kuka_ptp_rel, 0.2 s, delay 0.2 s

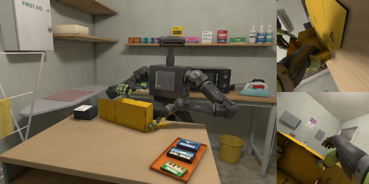R joints 46 42 -57 133 -13 -57 71, 500 -54 171, 75 35 -57, 55 17 82, 64, tips 15 6 125, 21 84 125, 4 85 125, -12 86 121, -27 87 109. L joints 38 54 -53 123 38 -36 -50, 506 129 33, 89 -1 -46, 5 100 8, 4, tips 14 -43 122, 20 -62 125, 4 -61 123, -12 -60 120, -27 -60 109. Torso joints 366. Base. Camera 1331 649 445, -79 -57 -21, -59 81 1

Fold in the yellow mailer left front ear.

R: PTP_REL {A1 4.11, A2 3.88, A3 -0.17, A4 2.73, A5 12.37, A6 -2.26, A7 -3.73}
R: GRIP(60.5)
L: GRIP(0.0)
